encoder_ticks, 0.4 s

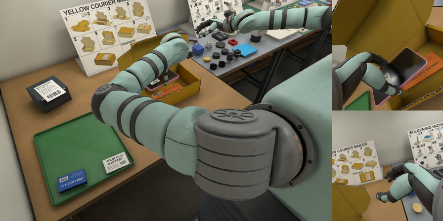R joints 60 68 -62 90 46 -19 118, 659 -247 186, 37 76 -53, 90 -44 0, 40, tips 12 13 104, 18 65 106, 3 66 105. L joints 73 30 -64 91 66 -102 110, 566 32 118, -1 0 -100, -100 -9 1, 65, tips 13 0 105, 18 -77 105, 3 -78 105. Torso joints 230. Base. Camera -10 404 647, 57 -40 -72, -58 -82 0
2728,2824,1343,3067,2572,1833,3390,40,12,13,104,18,65,106,3,66,105,2879,2392,1316,3086,2800,889,3298,65,13,0,105,18,-77,105,3,-78,105,230,0,0,2048

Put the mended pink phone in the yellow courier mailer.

2729,2825,1344,3070,2573,1830,3392,39,13,13,104,18,65,106,3,65,105,2881,2285,1266,2932,2701,1048,3189,50,14,-18,105,18,-66,106,3,-72,105,229,0,0,2048
